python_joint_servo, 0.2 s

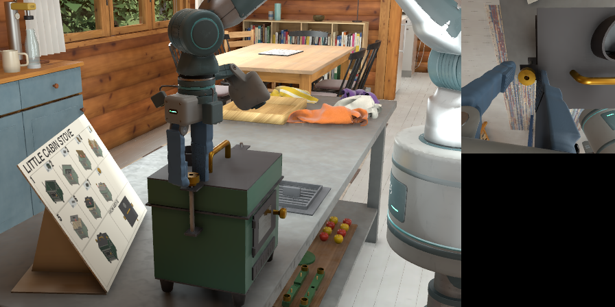R joints -30 43 80 0 57 -116, 590 324 259, 0 0 -100, -56 -83 0, 41. Torso joints 241. Base. Camera 479 1291 590, 5 -96 -29, -100 -5 0
arm.servo_j([-0.525, 0.756, 1.390, -0.001, 0.993, -2.021])
arm.gripper.move(0.041)
torso.move(0.241)
base.move(0.000, 0.000, 0.000)

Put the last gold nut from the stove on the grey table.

arm.servo_j([-0.540, 0.754, 1.394, -0.001, 0.993, -1.477])
